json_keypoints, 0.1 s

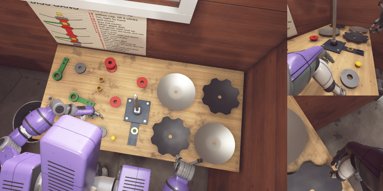R 244 -385 77, 59 25 -77, -70 -30 -64, 14, tips 15 32 124, 24 61 125, 6 61 125, -10 40 66. L 363 97 63, -43 -37 -82, -65 76 0, 57, tips 15 2 124, 15 -96 126, 6 -44 75, -10 -40 66. Base. Camera 219 -202 1349, 25 4 -97, 17 -99 0
{"right": {"points": [172.8, -415.0, 168.8, 255.7, -379.6, 87.8, 232.0, -389.6, 66.1], "thumb": [14.7, 32.4, 124.3], "index": [23.6, 61.0, 125.2], "middle": [5.8, 61.1, 125.2], "ring": [-10.1, 40.2, 66.2]}, "left": {"points": [414.8, 141.2, 161.0, 337.8, 125.7, 62.6, 387.7, 67.5, 62.5], "thumb": [15.0, 1.9, 124.2], "index": [15.1, -95.8, 125.7], "middle": [6.0, -43.8, 74.5], "ring": [-9.9, -40.2, 66.1]}, "base": [0.0, 0.0, 0.000]}

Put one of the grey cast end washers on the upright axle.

{"right": {"points": [172.9, -415.0, 168.9, 255.8, -379.5, 87.8, 232.0, -389.7, 66.1], "thumb": [14.6, 32.3, 124.3], "index": [24.1, 61.4, 125.5], "middle": [5.8, 61.2, 125.2], "ring": [-10.1, 40.2, 66.3]}, "left": {"points": [395.7, 124.3, 146.7, 320.8, 107.0, 48.1, 365.9, 53.5, 48.1], "thumb": [15.0, -2.6, 124.2], "index": [15.1, -91.8, 125.7], "middle": [6.0, -43.8, 75.0], "ring": [-9.9, -40.2, 66.5]}, "base": [-0.2, 0.0, 0.000]}
